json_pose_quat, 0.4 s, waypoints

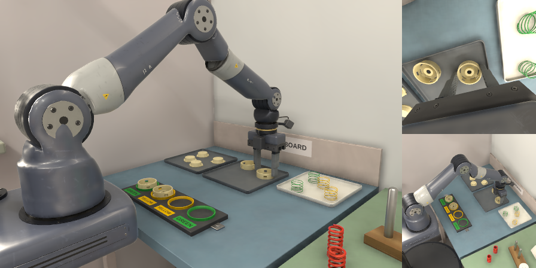R 649 -22 25, 0 0 -100, 0 -100 0, 54. Base. Camera -101 -600 365, 63 74 -23, 76 -65 -4
{"arm": {"position": [0.649, -0.022, 0.025], "rotation": [0.001, -1.000, 0.000, 0.000], "gripper": 0.054}, "base": [0.000, 0.000, 0.000]}

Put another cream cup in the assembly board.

{"arm": {"position": [0.645, -0.021, 0.041], "gripper": 0.051}}
